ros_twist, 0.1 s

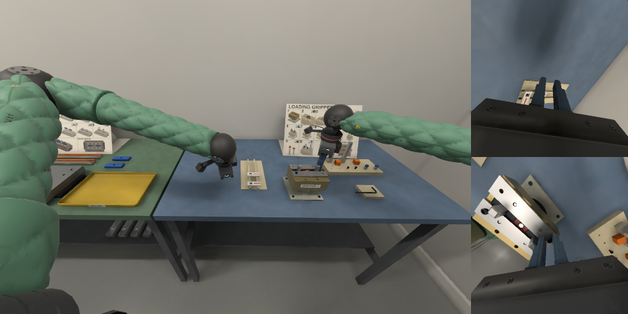R 744 -210 129, 0 -1 -100, 96 -27 1, 15. L 627 174 114, 49 11 -87, 79 38 49, 15. Base. Camera 149 20 546, 79 19 -58, 23 -97 0

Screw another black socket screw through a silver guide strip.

right_twist: {linear: {x: 0.000, y: 0.000, z: 0.000}, angular: {x: 0.00, y: 0.00, z: 0.00}}
right_gripper: {position: 0.013}
left_twist: {linear: {x: 0.000, y: 0.000, z: 0.000}, angular: {x: 0.00, y: 0.00, z: 0.00}}
left_gripper: {position: 0.015}
cmd_vel: {linear: {x: 0.000, y: 0.000}, angular: {z: 0.00}}
